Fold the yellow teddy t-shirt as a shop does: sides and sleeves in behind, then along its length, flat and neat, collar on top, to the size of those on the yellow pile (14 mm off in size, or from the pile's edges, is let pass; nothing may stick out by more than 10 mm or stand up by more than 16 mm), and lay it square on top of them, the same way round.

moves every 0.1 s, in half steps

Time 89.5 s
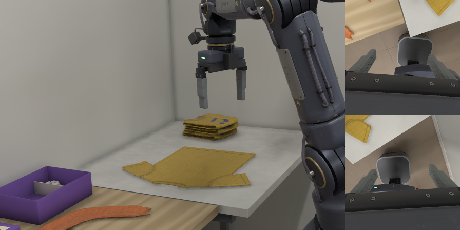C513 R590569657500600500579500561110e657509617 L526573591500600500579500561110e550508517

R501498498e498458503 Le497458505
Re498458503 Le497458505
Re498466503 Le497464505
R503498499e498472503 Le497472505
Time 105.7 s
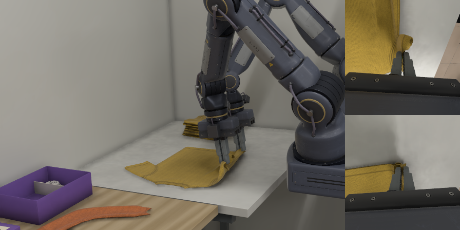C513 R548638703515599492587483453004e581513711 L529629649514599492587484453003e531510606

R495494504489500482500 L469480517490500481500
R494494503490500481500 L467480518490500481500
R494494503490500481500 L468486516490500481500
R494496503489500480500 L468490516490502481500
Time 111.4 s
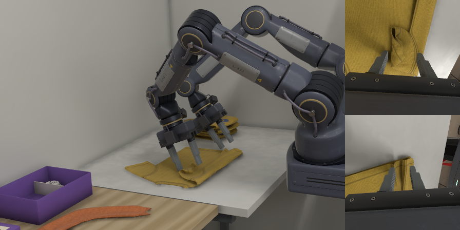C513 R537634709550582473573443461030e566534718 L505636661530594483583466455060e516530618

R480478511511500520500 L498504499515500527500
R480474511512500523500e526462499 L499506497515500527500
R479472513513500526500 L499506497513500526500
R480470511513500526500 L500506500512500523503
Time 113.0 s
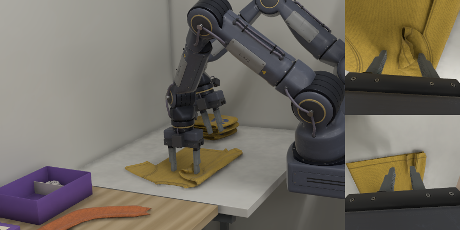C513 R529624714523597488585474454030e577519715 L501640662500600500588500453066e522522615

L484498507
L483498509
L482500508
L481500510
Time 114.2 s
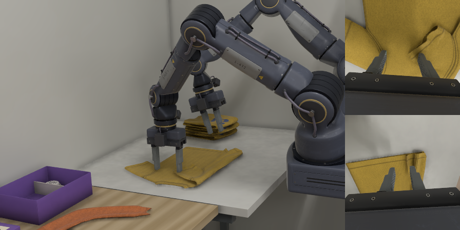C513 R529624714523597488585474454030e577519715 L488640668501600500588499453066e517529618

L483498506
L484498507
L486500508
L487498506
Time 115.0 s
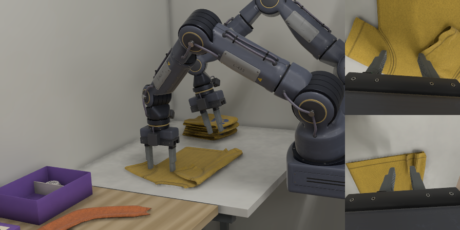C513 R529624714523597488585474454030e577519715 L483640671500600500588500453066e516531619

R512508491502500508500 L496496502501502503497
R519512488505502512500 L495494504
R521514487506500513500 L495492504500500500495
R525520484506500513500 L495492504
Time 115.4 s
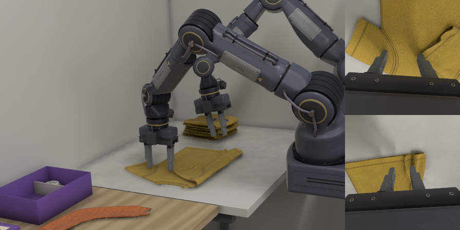C513 R532627712516598491587481454030e580515714 L482639671499600500588501453061e516531619

R526522483506500513500 L493492505
R526524483506500513500 L492492507
R521524484506500513500 L492492507500500500495
R517524487506500510500 L491490508
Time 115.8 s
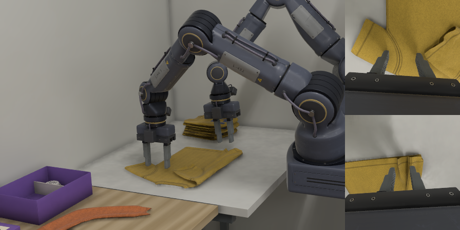C513 R537632708507600495588491453030e582512711 L480637673500600500588500453056e516532620

R514524492506500510500 L488490509500500500497
R511522493505500507500 L489490507
R508522493503500506500 L488488509500500500497
R507520495 L488488509
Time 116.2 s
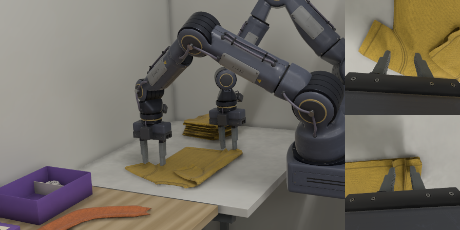C513 R539637706501600499588498453030e580513708 L477636674500600500588500453050e515533621

R505516499501500503500 L487490511499500502497
R504512498501500503500 L487490511
R501508498 L487488511500500500497
R500504500502500501500 L487488511
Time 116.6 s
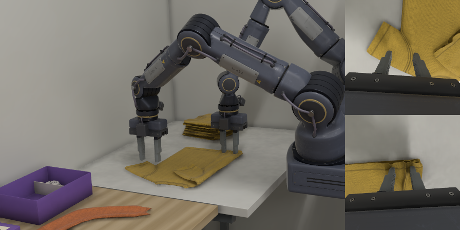C513 R539640706500600499588500453030e579514707 L474634677500600500588500453044e515535623

R496502502 L487490511502500501497
R494500503 L487490511
R493498505 L485490510
R493498505 L488492509
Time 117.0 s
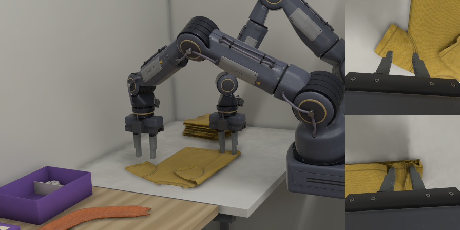C513 R538640707500600500588500453030e578514707 L471632679499600500588501453041e515536624

R491500504 L488492509500500500496
R490500506 L490492510
R490498506 L491492508
R493498505 L491492508
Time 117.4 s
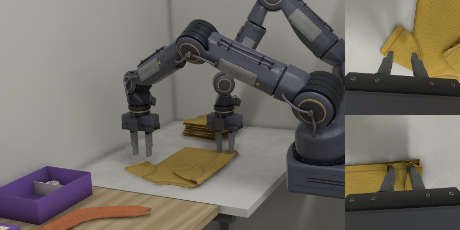C513 R535640708500600500588500453030e577515708 L468630681500600500588501453037e514538626

R493498505 L492492507500500500497
R494500503 L494494506
R495500501 L495496504
hold
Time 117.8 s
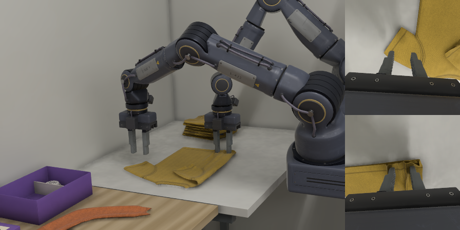C513 R534641709500600500588500453030e577516708 L467629683500600500588500453034e514540627

hold
R502498501
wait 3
R504500498
R506500497
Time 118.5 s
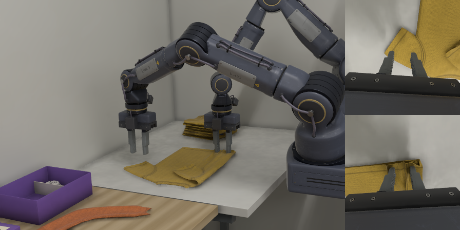C513 R534641709500600500588500453030e577516708 L466629683500600500588500453034e514540627

R510500494
R513498494 L502498501
R513498494
R513498494
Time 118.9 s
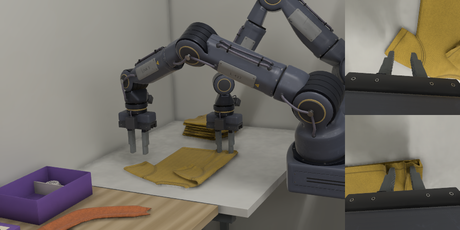C513 R536640708500600500588500453030e578515707 L466629683500600500588500453034e514540628

R513500494
R515500495
R513500494
R512498495
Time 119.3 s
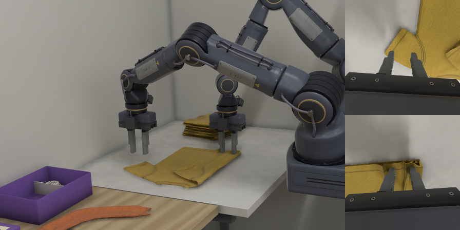C513 R538641706500600500588500453030e578514706 L466629683500600500588500453034e514540628

R510498494
R509498496
R505494499
R503488499
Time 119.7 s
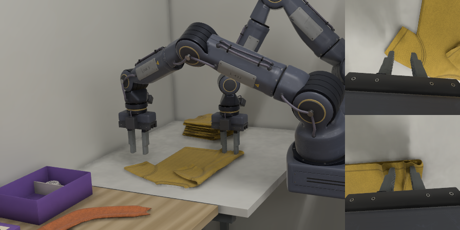C513 R539640706500600500588500453030e579513706 L466629683500600500588500453034e514540628

R500482500
R497480501
R496478502
R494476503e512492511
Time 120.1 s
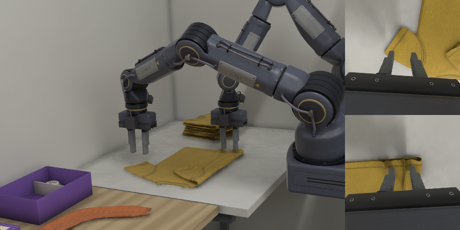C513 R539636706500600500588500453030e581511706 L466629683500600500588500453034e514540628

R490472506
R485474510
R479474513
R471472518
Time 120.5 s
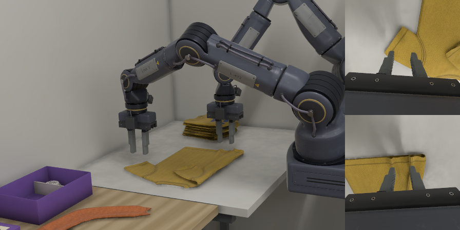C513 R535631708500600500588500453030e584510708 L466629683500600500588500453034e514540628

R467472520
R464476523
R461478524
R462480522
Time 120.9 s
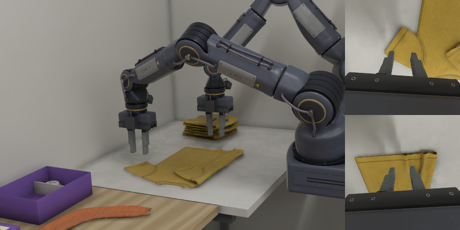C513 R528626713500600500588500453030e583511710 L466629683500600500588500453034e514540628

R466482519
R471486518
R485492510
hold
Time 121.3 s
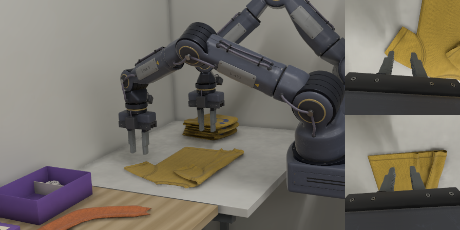C513 R522623716500600500588500453030e581513711 L466629683500600500588500453034e514540628

R500498500
hold
hold
R493502505 L500500500
R482508511 L499502502500500500497
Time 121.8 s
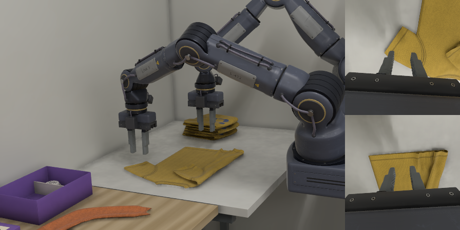C513 R521623717500600500588500453030e581513711 L466629683500600500588500453034e514540628

R474512517 L497506501
R468516519 L496506502
R466518519 L495508501
R465520521500500500500 L496510502
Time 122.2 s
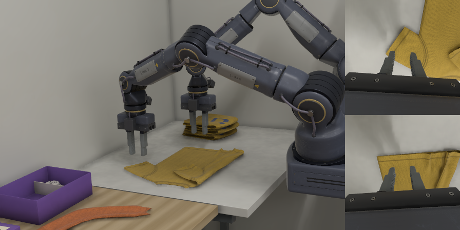C513 R514627721500600500588500453030e576519713 L465631683500600500588500453031e513542629

R466522522 L496512502
R471522518 L496512502
R477524512 L496514502
R483524509 L497514501
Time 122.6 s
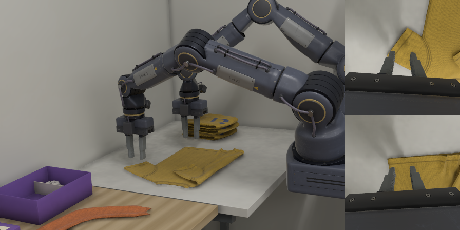C513 R508632725500600500588500453030e570526714 L464634684500600500588500453031e513545630

R489524507 L500514500
R493522505 L500514500
R496520502 L500514500
R496518502 L500512500
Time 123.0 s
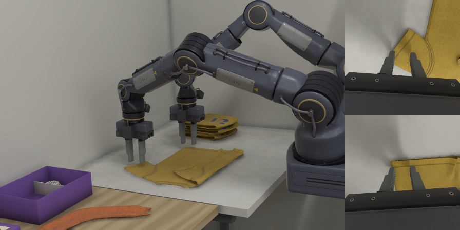C513 R506637726500600500588500453030e567530715 L463637684500600500588500453031e512547631

R499514502 L501510498
R500510500 L503508499
R503506499
L503500499
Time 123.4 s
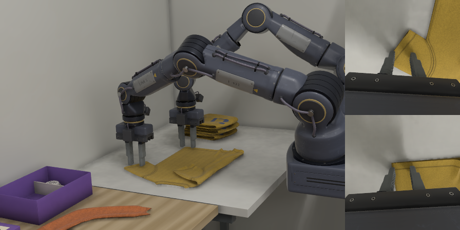C513 R505639726500600500588500453030e566532715 L463639684500600500588500453031e512548631

hold
hold
L503500499
R500502500 L503502499
R500504500 L503504499
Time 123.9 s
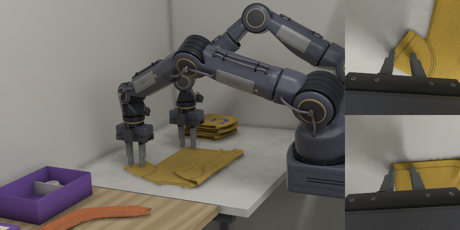C513 R505640726500600500588500453030e566532715 L464640684500600500588500453031e512548631

R503506499 L501506498
R503504499 L501506498
R503506499 L503504499
L502504501500500500497
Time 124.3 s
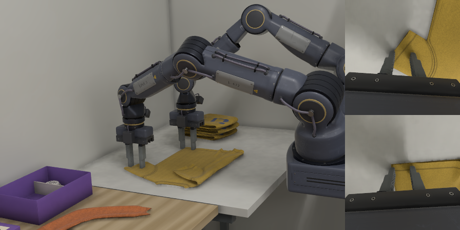C513 R505641726500600500588500453030e566533715 L463641684500600500588500453031e512549631

R501504498 L503506499
R501506498 L503506499
L503506499500500500496
hold
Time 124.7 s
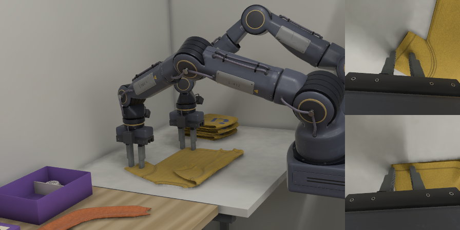C513 R505641726500600500588500453030e566534715 L463641684499600500588501453027e511550631

L503506499498500499503
hold
hold
hold
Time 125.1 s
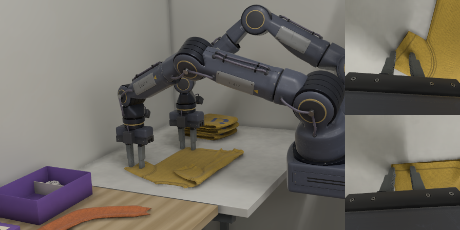C513 R505641726500600500588500453030e565534715 L463641684500600500588500453030e512550632

hold
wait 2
R503504499500500500494 L503504499500500500495
hold
L503504499500500500494
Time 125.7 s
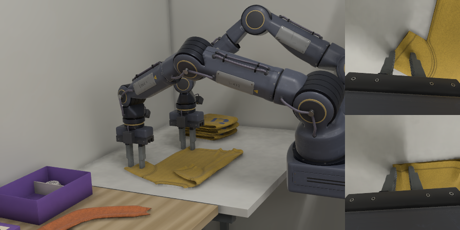C513 R505641726500600500588500453024e565534715 L463641684499600500588500453026e512550632

hold
hold
hold
R502504501500500500496 L504504498500500500496
hold
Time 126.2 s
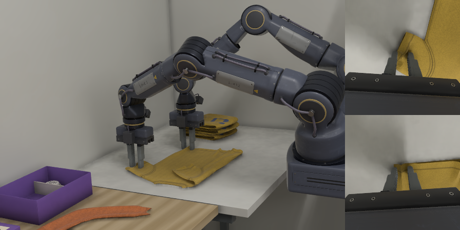C513 R505641726500600500588500453021e565534715 L463641684499600500588501453021e512550631

hold
hold
R503504499500500500496 L503504499499500497496
hold
L503506499500500500500
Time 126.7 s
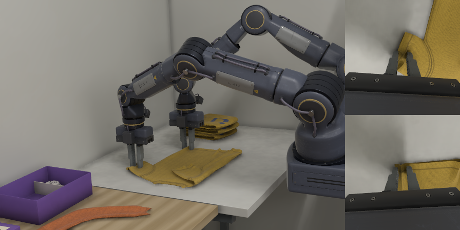C513 R505641726500600500588499453017e565534715 L463641685500600500588500453017e511550632

hold
R503504499500500500495 L503504499500500500495
hold
hold
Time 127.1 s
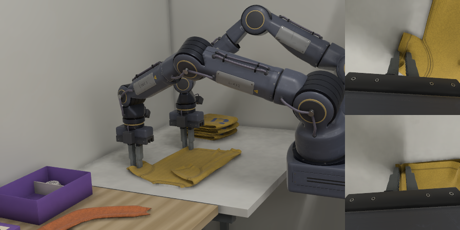C513 R505641726501600500588499453012e565534715 L463641685499600500588501453012e512550631

hold
R502504501499500502497 L504504498500500500497
R502504501500500500505 L504504498500500500497
R503504499500500500504 L502504497498500499497
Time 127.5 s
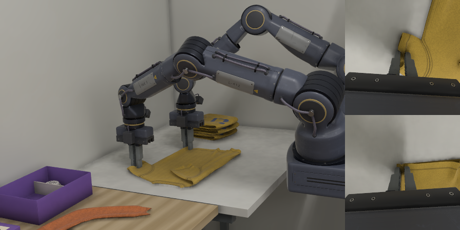C513 R505641726500600500588500453005e566534715 L463641684499600500588501453005e512549631

hold
R503504499500500500490 L503506499
L503504499500500500500
hold
R503506499
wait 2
R503504499
L503506499
hold
R503506499
L503504499
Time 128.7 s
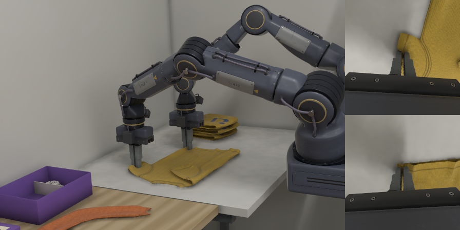C513 R505641726500600500588500453004e565534715 L463641685500600500588500453005e512550632

hold
R503504499
hold
hold
hold
R503506499
hold
R503504499
hold
hold
R503506499
hold
R503504499
hold
hold
R503506499
hold
hold
R503504499
hold
L503506499
hold
R503506499 L503504499
hold
hold
hold
R503504499
hold
hold
hold
R503506499
hold
hold
R503504499
hold
hold
R503506499
hold
R503504499
hold
hold
hold
R503506499
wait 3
L503506499e507498516
Le515492530
Le521490535
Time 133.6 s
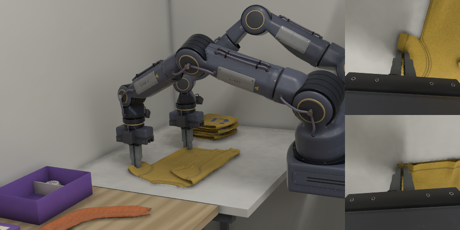C513 R505641726500600500588500453004e565534715 L463641685500600500588500453005e513548634

Le522492534
Le521496535
Le523498536
Le522502538
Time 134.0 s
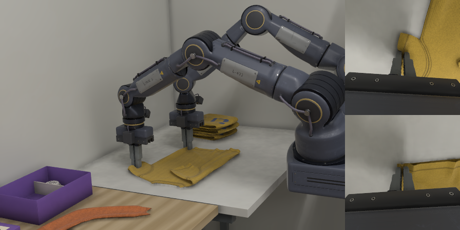C513 R505641726500600500588500453004e565534715 L463641685500600500588500453005e518546641

Le522504538
Le523506536
R503504499 L504502498e521504531
R504500498501502503500 L506494497502500501500e514494515
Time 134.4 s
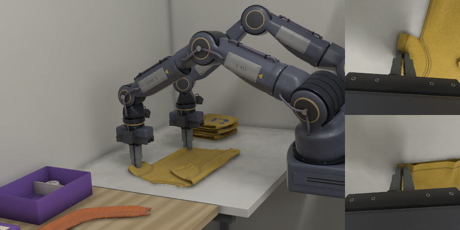C513 R505641726500600500588500453004e565534715 L464641684499600500588500453005e523545648

R506496497502502504500 L509484496
R506492497504500505500 L511476493502500504500
R506488497504500505500 L511472493504500505500
R506488497501500505500 L513472494504500505500
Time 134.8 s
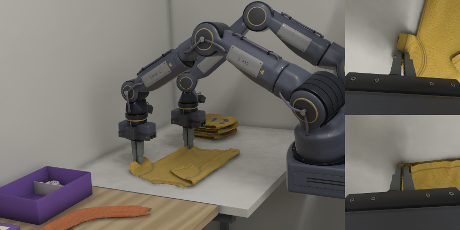C513 R506640726497600502588504452004e567531714 L465637683497600502588504453004e525539647

R509488496501500505500 L515472495501500505500
R509486496503500506500 L518472492503500506500
R510486494505500507500 L518474489503500506500
R508486493504500509500 L520474489505500507500
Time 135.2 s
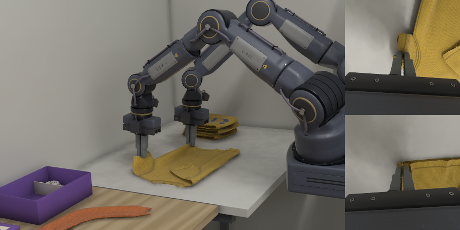C513 R508637725492600504588509453004e569527713 L469632682493600504588509453004e529531645

R510488494504500509500 L523476488504500509500
R512488495506500510500 L527474485506500510500
R513488494507500511500 L530474485505500512500
R516488493508500514500 L533474482506500513500
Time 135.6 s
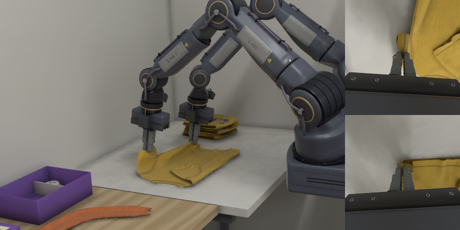C513 R510635724485598508587518453003e572521710 L474626679485598508587517453004e535521642

R517488491508500514500 L536476482506500513500
R519488490508500514500 L540478479508500514500
R519490490507500516500 L542482480507500516500
R519494490509500517500 L540486479507500516500
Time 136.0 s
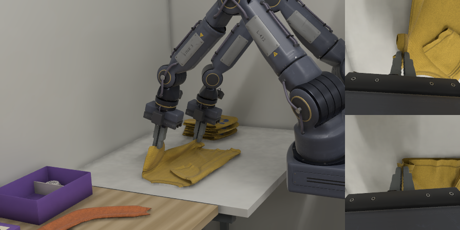C513 R513633722474596514584529454003e576516705 L482622674474596514584529455004e543512637

R518496489509500517500 L540492479507500516500
R518498489509500517500 L537498480509500517500
R517500491509500517500 L539504481509500517500
R518504492509500517500 L540510479509500517500
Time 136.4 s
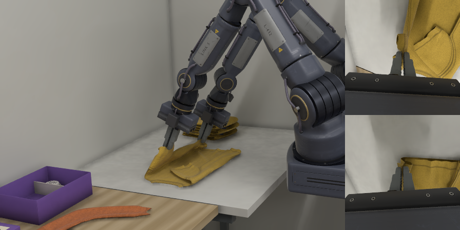C513 R517633720463591520580542457003e577513695 L490623670464591520580541457004e550506635

R518506492509500517500 L539514481509500517500
R519506490511500518500 L537516480509500517500
R517504491509500517500 L536518482509500517500
R514504492509500517500 L533520482509500517500
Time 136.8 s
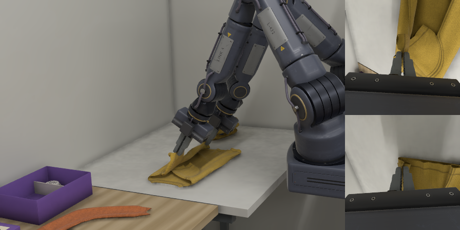C513 R520634718452584525574554460003e575514682 L497626666453584526574554460004e554505637

R513504494508502514500 L529518486508500514500e497510517
R513506494507500511500 L523516488505500512500e491512516
R510506494506500510500e490522457 L521516487504500509500e490514517
R509506496504500509500e490524462 L521518491504500509500e489520524
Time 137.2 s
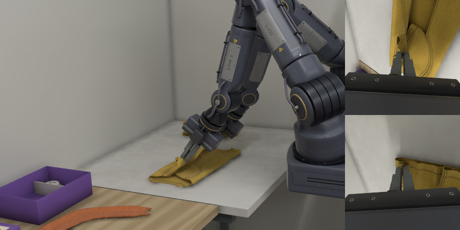C513 R522636717446579529569562462003e573519672 L502630664446579529570561462004e553508640

R509506496504500509500 L518520492505500507500e487522523
R509506496504500509500 L516520493505500507500e482524520
R508506498505500507500 L516520493503500506500e479524516
R506506497503500506500 L513518494503500506500e477522512
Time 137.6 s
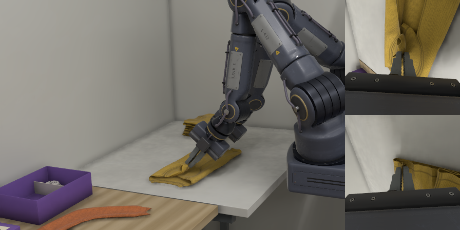C513 R523637716442575531566566464003e572523665 L505634662442575531566566464004e550512645

R506506497 L513516494503500506500e475522511
R505506499502500504500 L510516494e474522508
R505504499502500504500 L506512497501500503500e481518505
R503502499 L505508499e489512503
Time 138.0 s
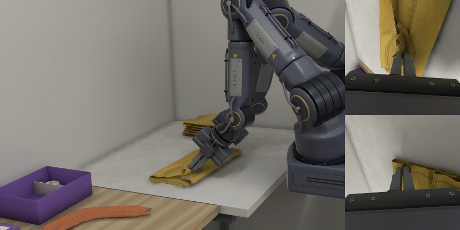C513 R524639716440573532564568465003e570526662 L506638661440573532565568465004e546516646

Le495506501
hold
hold
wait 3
R500498500 L499498502502500501500
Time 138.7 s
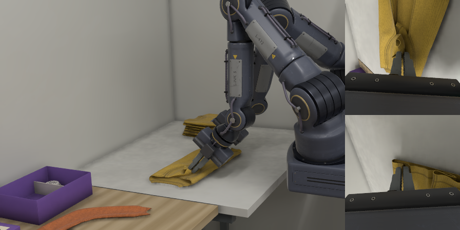C513 R524638716440573532564568465003e570526662 L506638661440573532565568465004e545517647

R497498501500500500510 L496498502502500501505
R496498502500500500506 L496498502
R496496502500500500511 L496496502500500500511
R498494503 L496494502
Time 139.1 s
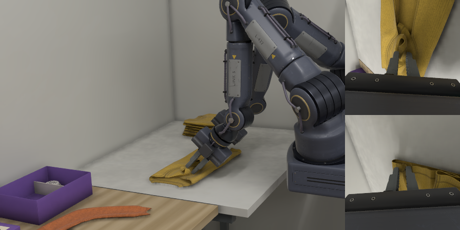C513 R523638716440573532564568465013e570526663 L505637662440573533564568466015e545517646

R498494503500500500506 L496492502500500500507
R496496502 L496492502
R497496501500500500505 L496494502500500500506
R497494501 L496494502
